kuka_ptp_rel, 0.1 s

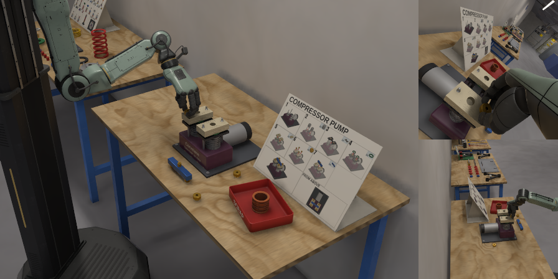R joints -48 -2 113 -37 -101 71, 434 214 190, 0 1 -100, 84 -55 0, 18, tips 22 38 148, 31 75 149, 8 75 149, -14 52 67. Torso joints 829. Base. Camera 1029 -1315 1103, -27 80 -54, 95 31 -1

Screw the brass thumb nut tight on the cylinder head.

PTP_REL {A1 -0.15, A2 0.61, A3 -0.61, A4 -0.41, A5 -1.31, A6 1.69}
GRIP(3.6)
SET_thumb({thumb_x 0.5, thumb_y -6.7, thumb_z 2.0})
SET_index({index_x 0.7, index_y 4.1, index_z 1.1})
SET_middle({middle_x 0.0, middle_y 3.8, middle_z 1.5})
